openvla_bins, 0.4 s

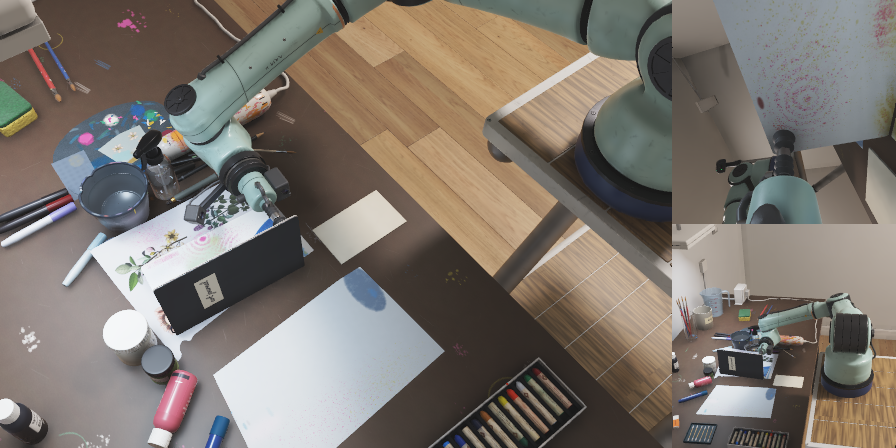R -70 6 868, 54 67 -51, 4 58 81, 40. Camera 843, -1 -55 -84

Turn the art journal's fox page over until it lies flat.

129 129 127 130 127 129 255
